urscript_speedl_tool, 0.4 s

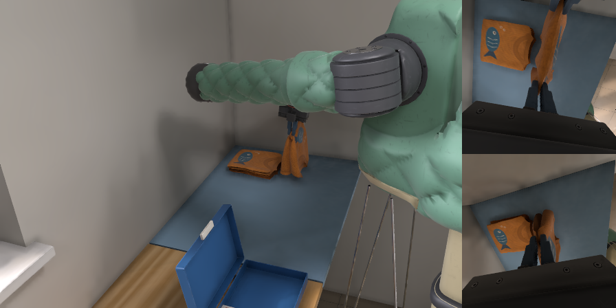R 257 779 1845, -12 99 7, 91 14 -39, 8. L 201 778 1718, -6 98 21, 91 14 -38, 6. Base. Camera 1008, -2 45 89, 100 5 0

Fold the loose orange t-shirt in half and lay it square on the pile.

speedl(in_tool([-0.002, -0.003, 0.003, 0.00, 0.00, 0.00]), a=5) # right
rq_move(236) # right
speedl(in_tool([-0.001, -0.001, 0.001, 0.00, 0.00, 0.00]), a=5) # left
rq_move(238) # left
set_base([0.000, 0.000, 0.000])
